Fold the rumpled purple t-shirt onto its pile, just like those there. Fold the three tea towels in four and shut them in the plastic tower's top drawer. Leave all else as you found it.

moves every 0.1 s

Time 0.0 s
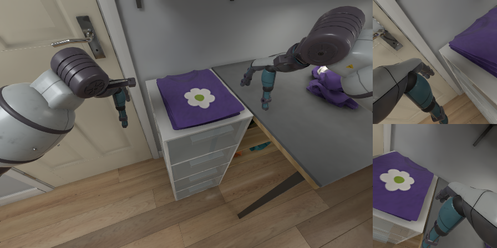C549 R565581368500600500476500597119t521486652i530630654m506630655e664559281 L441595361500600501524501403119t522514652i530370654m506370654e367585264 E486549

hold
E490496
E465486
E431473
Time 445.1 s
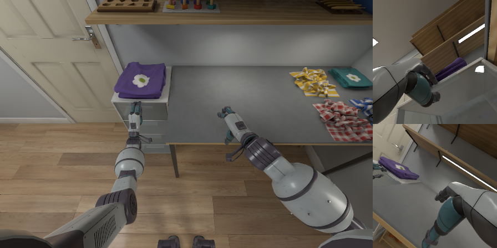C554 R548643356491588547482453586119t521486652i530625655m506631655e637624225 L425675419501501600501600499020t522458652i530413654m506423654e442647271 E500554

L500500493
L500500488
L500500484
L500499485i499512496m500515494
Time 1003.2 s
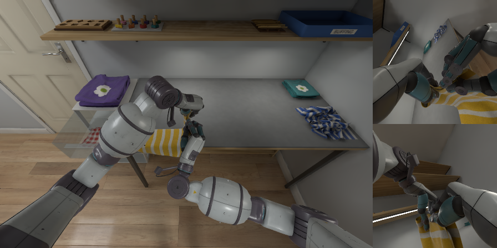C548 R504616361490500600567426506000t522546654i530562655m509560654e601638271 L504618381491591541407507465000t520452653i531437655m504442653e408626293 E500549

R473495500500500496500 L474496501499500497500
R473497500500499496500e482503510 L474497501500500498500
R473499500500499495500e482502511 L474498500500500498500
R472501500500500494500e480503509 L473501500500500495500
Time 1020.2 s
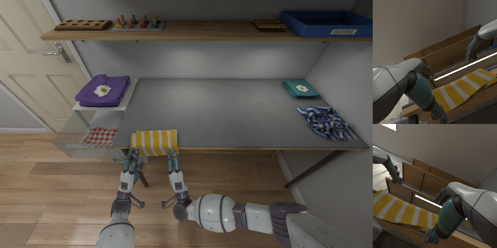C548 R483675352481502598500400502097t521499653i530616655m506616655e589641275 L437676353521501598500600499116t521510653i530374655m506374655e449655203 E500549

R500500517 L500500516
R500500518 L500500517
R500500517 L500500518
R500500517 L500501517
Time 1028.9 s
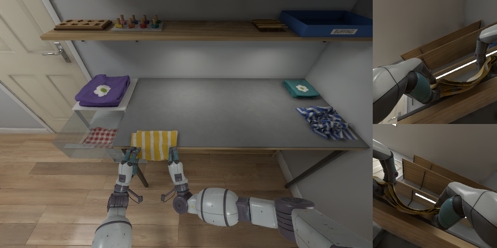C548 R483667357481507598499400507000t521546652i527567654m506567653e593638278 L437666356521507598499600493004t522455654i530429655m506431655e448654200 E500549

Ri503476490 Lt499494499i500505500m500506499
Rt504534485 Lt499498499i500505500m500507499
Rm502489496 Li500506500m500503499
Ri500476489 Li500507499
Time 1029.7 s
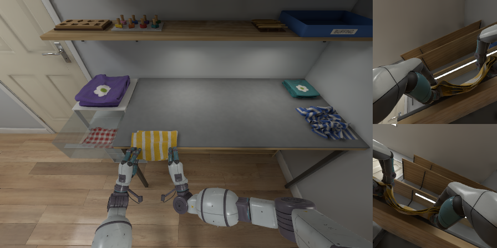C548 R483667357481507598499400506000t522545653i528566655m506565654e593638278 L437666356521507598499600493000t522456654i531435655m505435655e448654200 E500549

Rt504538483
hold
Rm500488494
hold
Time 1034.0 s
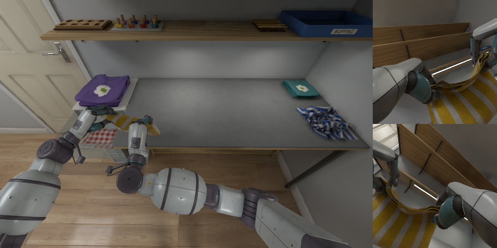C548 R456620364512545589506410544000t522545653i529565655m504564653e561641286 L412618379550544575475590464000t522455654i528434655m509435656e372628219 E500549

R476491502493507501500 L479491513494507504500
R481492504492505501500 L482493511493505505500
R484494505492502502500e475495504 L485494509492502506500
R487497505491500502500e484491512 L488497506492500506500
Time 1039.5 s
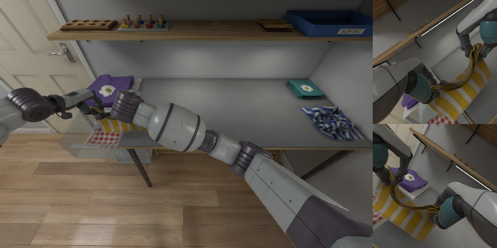C548 R444617383494595530481470594000t523544653i529565655m505562653e558615317 L398617383508595529476530408000t522455654i528434655m509435655e333559243 E500549

R514501500 L514500500 B500515500
R516500500 L516500500 B500516500
R517501500499500500500 L517500500 B501516500
R516499500 L517500500 B501517500
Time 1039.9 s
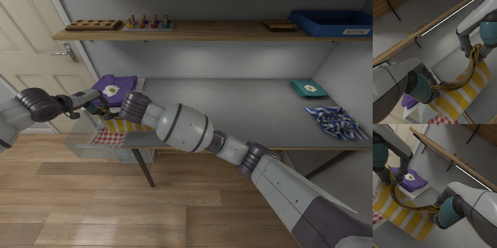C548 R450618383494595529481470594000t523544653i529565655m505562653e564615316 L405617384508595529476530408000t522455654i528434655m509435655e335564245 E500549

R517499501 L516500500 B500517500
R517500500 L516501500 B500517500
R517500499e517499498 L517500499e504508508 B500517500
R517500500e517498499 L518499499 B500517500
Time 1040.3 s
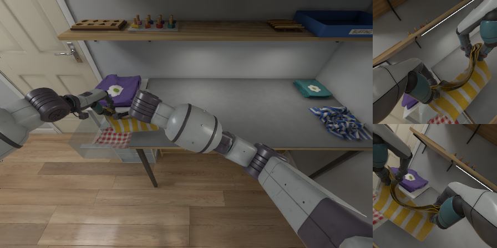C548 R458618383494596529481470594000t523544653i529565655m505562653e571615315 L412617383508595529476530408000t522455654i528434655m509435655e337568248 E500549

R517500500 L517499500 B500517500
R516501500 L516500500 B500517500
R515500500 L516499501 B500516500
R515500500 L515500500 B500515500
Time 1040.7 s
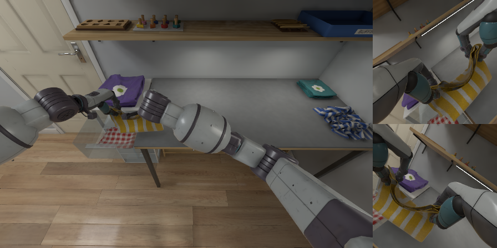C549 R465618383494596529481470594000t523544653i529565655m505562653e577615314 L419617383508595529476530408000t522455654i528434655m509435655e339572251 E500549

R515500500 L515500500 B500515500
R515500500 L515499500 B500514500
R513500500 L513500500 B500513500
R512499500e513497498 L511500500 B500512500
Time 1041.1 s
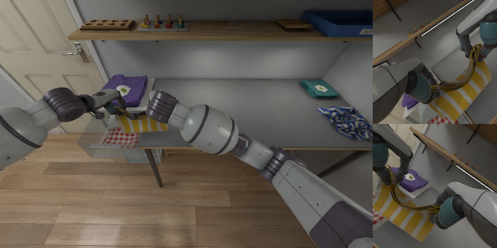C548 R470618383494596529481470594000t523544653i529565655m505562653e583616312 L425617384508595529476530408000t522455654i528434655m509435655e341577254 E500549

R511500500 L511500500 B500511500
R510500500 L510500500 B500510500
R509500500 L509500499 B500509500
R508499500 L508500499 B500507500
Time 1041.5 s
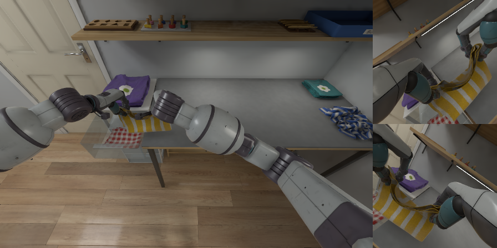C548 R475618383494596529481471594000t523544653i529565655m505562653e587615311 L429617384508595529476530408000t522455654i528434655m509435655e342579256 E500549

R506500500 L506500500 B500506500
R505500500 L505500500 B500505500
R503500500 L503499500
R501500500 L501500500 B500501500
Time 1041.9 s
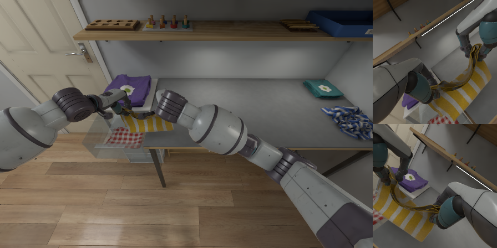C548 R477618383494596529481470594000t523544653i529565655m505562653e589615310 L431617384508595529476530408000t522455654i528434655m509435655e343581257 E500549

hold
L501500500
hold
R500500500
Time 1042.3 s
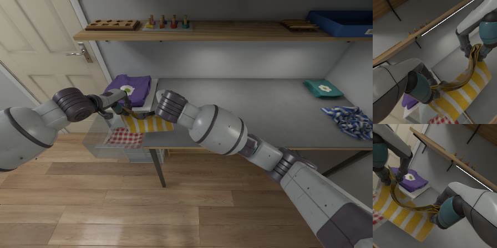C548 R477618383494596529481471594000t523544653i529565655m505562653e589615310 L431617384508595529476530408000t522455654i528434655m509435655e343581258 E500549

hold
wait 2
B500501500
B500505500
B500510500
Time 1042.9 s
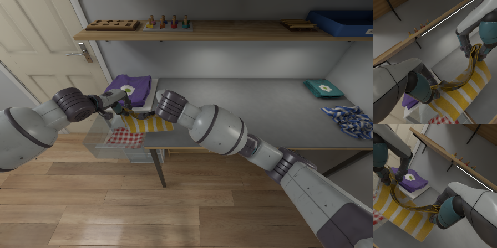C548 R477618383494596529482470594000t523544653i529565655m505562653e588615310 L431617384508595529476530408000t522455654i528434655m509435655e343581258 E500549

B501516500
B501520500
B501524500
B501528500
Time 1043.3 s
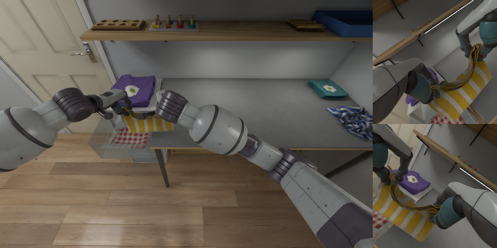C549 R477618383494596529481471594000t523544653i529565655m505562653e590615310 L431617384508595529476530408000t522455654i528434655m509435655e345581257 E500549

B501531500
B501534500
B501536500
B501537500
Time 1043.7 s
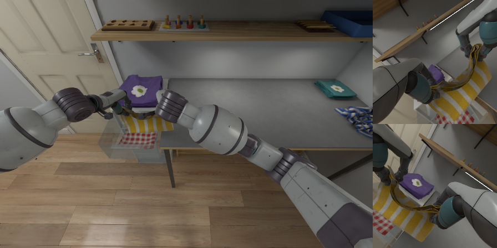C548 R477618383494596529481471594000t523544653i529565655m505562653e591615310 L431617384508595529476530408000t522455654i528434655m509435655e345581258 E500549

B501538500
B501538500
B501537500
B501536500
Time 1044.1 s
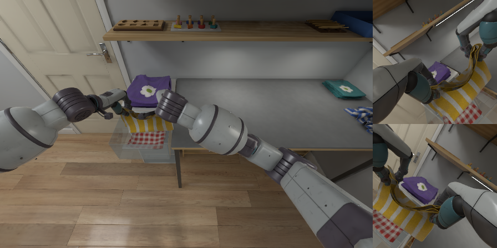C548 R477618383494596529481471594000t523544653i529565655m505562653e591615310 L431617384508595529476530408000t522455654i528434655m509435655e345581258 E500549

B501534500
B501532500
B501529500
B500525500
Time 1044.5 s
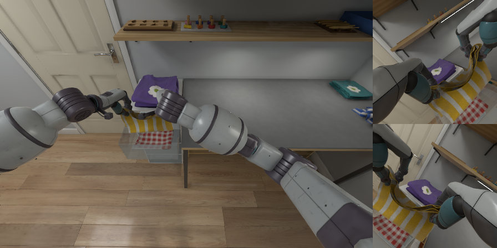C548 R477618383494596529481471594000t523544653i529565655m505562653e590615310 L431617384508595529476530408000t522455654i528434655m509435655e345581258 E500549

B500521500
B501517500
B501512500
B500507500
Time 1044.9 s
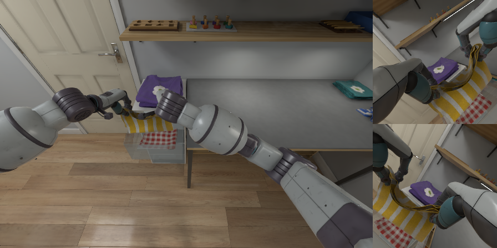C548 R477618383495596529481471594000t523544653i529565655m505562653e590615310 L431617384508595529476530408000t522455654i528434655m509435655e344581258 E500549

hold
hold
hold
hold
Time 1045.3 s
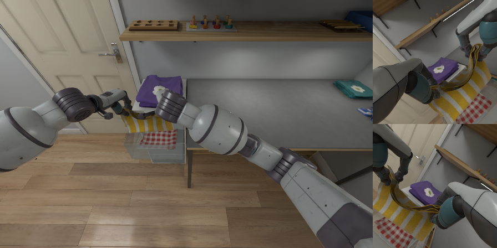C548 R477618383494596529481470594000t523544653i529565655m505562653e588615311 L431617384508595529476530408000t522455654i528434655m509435655e343581258 E500549

hold
hold
hold
hold
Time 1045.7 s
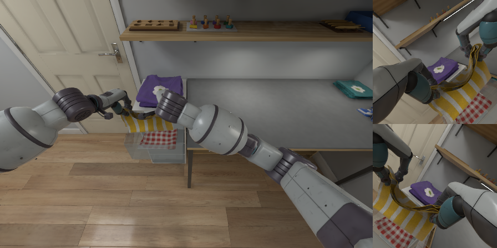C548 R477618383494596529481471594000t523544653i529565655m505562653e589615310 L431617384508595529476530408000t522455654i528434655m509435655e343581258 E500549

hold
R500512501499500500500 L500512501499499500500
R500524503497500499500 L500524502497499501500
R501531503496500499500 L501531503496499501500
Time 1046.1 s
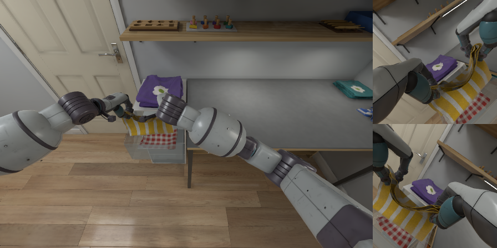C548 R477624384495596526481473595000t523544653i529565655m505562653e589617309 L431623384507596526477527407000t522455654i528434655m509435655e344583258 E500549

R501528504497500500500e502505494 L501528504497498501500
R501529503497500500500 L501529503497498501500
R501528503497500499500 L501528502497498502500
R500529503497500499500 L500529502496498502500
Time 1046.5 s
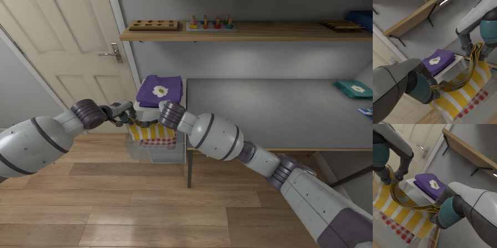C548 R477637385496598522481478596000t523544653i529565655m505562653e589620306 L431636385505597522479522405000t522455654i528434655m509435655e348589260 E500549

R500529504497500500500 L501529503496499501500
R500529504496500500500e500505495 L500529504496499501500
R501529503496500499500e499503497 L500528504496499501500
R500528503496500499500e498503497 L500529504496500501500
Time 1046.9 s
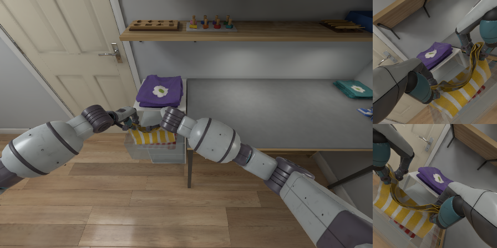C549 R477649386497599516481484597000t523544653i529565655m505562653e588622304 L431648387504599516480516403000t522455654i528434655m509436655e352595262 E500549

R500528503496500500500e497504497 L500529504496500501500
R500527505496500500500 L501527504496500501500
R500527506496500499500 L501526504496500501500
R500524507496500499500 L501524506497500501500
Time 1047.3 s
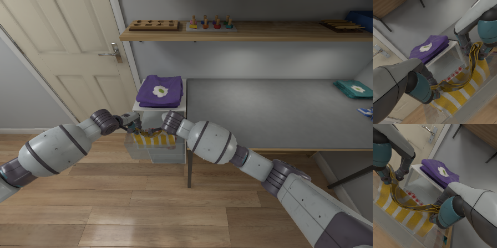C548 R477661388498599510481490598000t523544653i529565655m505562653e586624303 L431660388502600510480510403000t522455654i528434655m509436655e355599265 E500549

R500522507497500500500 L499523507497500501500e508506509
R501521508497500500500 L500521508497500501500
R500520508 L500519509498500501500
R500518509498500500500 L500518509498500501500
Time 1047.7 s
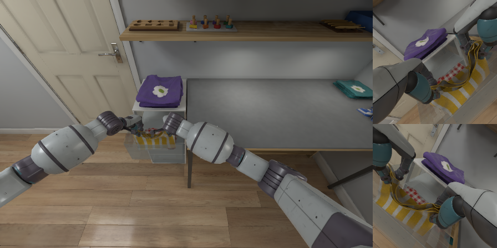C549 R477670391499600506481494598000t523544653i529565655m505562653e583625303 L431669392501600506480506402000t522455654i528434655m509436655e359602268 E500549

R500517508497500500500 L501518508498500501500
R501516508e495498504 L501516508498500501500
R500515508499500499500 L500514508
R500513508 L500513507499500500500
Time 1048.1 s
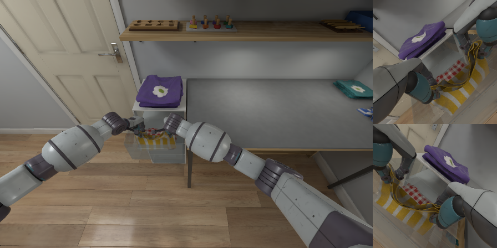C549 R477677395500600503481497598000t523544653i529565655m505562653e581624304 L431676395500600503479503402000t522455654i528434655m509436655e363605272 E500549

R500512507499500500500 L500512506499500500500
R500507504 L500507504
hold
hold
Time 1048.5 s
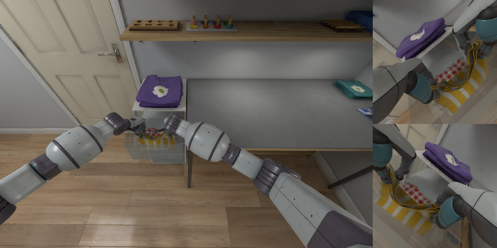C549 R477679396500600502481498598000t523544653i529565655m505562653e579625304 L431678396501600502479502402000t522455654i528434655m509436655e365607273 E500549

hold
hold
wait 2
L499500500
hold
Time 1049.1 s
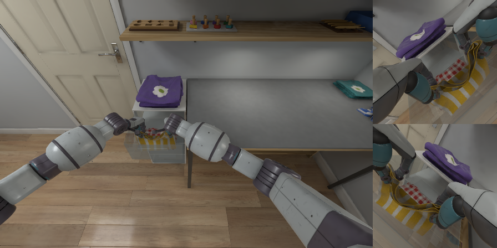C549 R477679396500600502481498598000t523544653i529565655m505562653e579625304 L431678396500600502479502402000t522455654i528434655m509436655e365607273 E500549

hold
hold
hold
R500505507 L500505507499500500500
R500510513499500500500 L500509513
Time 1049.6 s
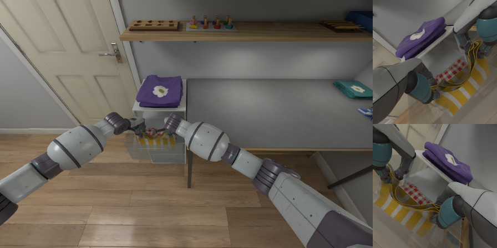C548 R477681398500600502481498598000t523544653i529565655m505562653e579625305 L431680399501600502479502402000t522455654i528435655m509436655e366607274 E500549

R500512516 L501512516499500501500
R500511517499500500500 L501513516
R500512516 L501512515499500500500
R501512514 L500511515
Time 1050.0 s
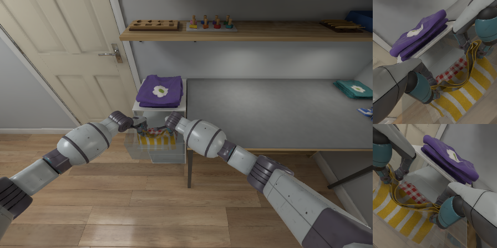C549 R477686405500600500481500598000t523544653i529565655m505562653e574623307 L431685405500600500479500402000t522455654i528435655m509436655e371609279 E500549

R501512513500500500500 L500511514
R500512513 L500512513
R500512513e491495506 L500512513
R501512513e492495506 L500513512
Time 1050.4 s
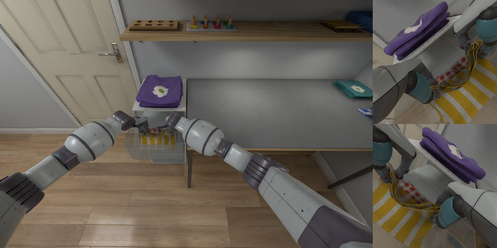C548 R478691410500600500481500598000t523544653i529565655m505562653e570622309 L431690411500600500479500402000t522455654i528435655m509436655e376611284 E500549

R500511513 L501513512
R500514511 L500514512
R500513512 L500512512
R500512512 L500511511
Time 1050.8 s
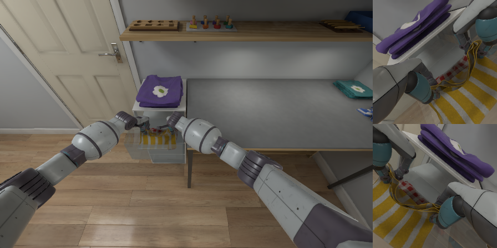C548 R478697416500600500481500598000t523544653i529565655m505562653e566621311 L431696416500600500479500402000t522455654i528435655m509436655e381613288 E500549

R500511510 L500512510
R500511509 L500512509
R501511509 L500511509e509500510
R500511509 L501511509
